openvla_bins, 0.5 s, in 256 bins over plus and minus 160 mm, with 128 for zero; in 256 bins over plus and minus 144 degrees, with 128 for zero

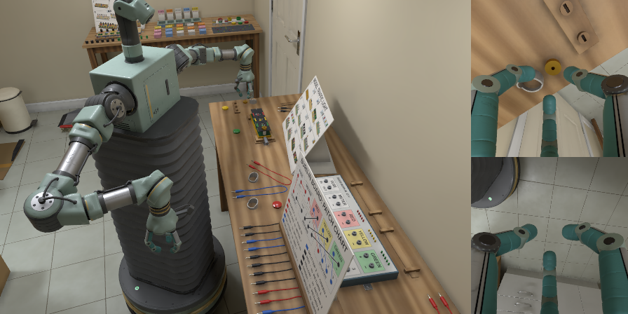R -216 277 1187, 2 82 57, -9 57 -82, 35, tips 0 -25 147, 22 13 147, -22 13 147. L 60 -353 2131, 4 81 58, -100 1 4, 40, tips 0 28 147, 24 -14 147, -24 -14 147. Base. Camera 1016, -4 -81 -58

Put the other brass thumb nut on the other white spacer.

128 128 128 128 128 128 63 128 128 128 128 128 128 128 128 128 124 142 138 128 128 128 71 128 128 128 128 128 128 128 128 128 128 128 128
